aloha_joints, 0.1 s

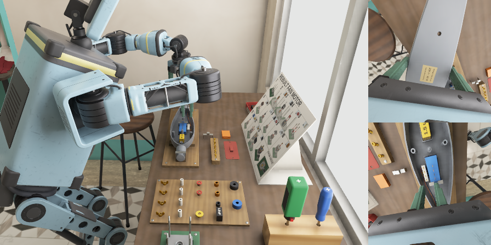R joints 125 22 -102 95 -85 81 18, 510 -72 82, -1 -1 -100, -81 59 0, 24. L joints 120 22 -87 75 -90 93 -114, 596 122 126, 0 0 -100, 22 -98 0, 100. Torso joints 375. Base. Camera -166 -1051 716, 49 72 -49, 83 -56 0
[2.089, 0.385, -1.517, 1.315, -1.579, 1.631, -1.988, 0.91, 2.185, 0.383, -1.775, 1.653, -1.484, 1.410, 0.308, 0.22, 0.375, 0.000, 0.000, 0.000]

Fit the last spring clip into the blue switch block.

[2.089, 0.385, -1.517, 1.315, -1.579, 1.631, -1.988, 0.82, 2.202, 0.459, -1.802, 1.622, -1.468, 1.402, 0.197, 0.22, 0.375, 0.000, 0.000, 0.000]
